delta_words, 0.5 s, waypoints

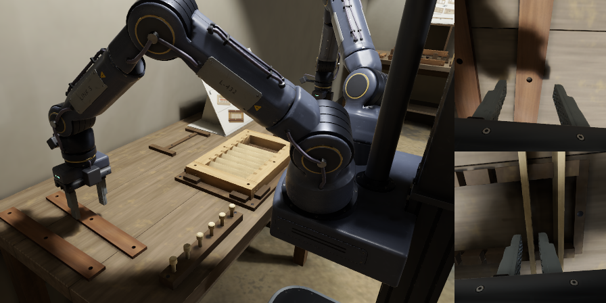R 393 482 1319, -1 100 0, 55 0 84, 21. L -313 472 647, 0 100 0, 60 0 80, 60. Base. Camera 1338, 1 44 90, 100 -2 0

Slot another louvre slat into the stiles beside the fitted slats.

R right 1 up 2 tipaway 0 close 21 L near 1 tipaway 0 B500500500
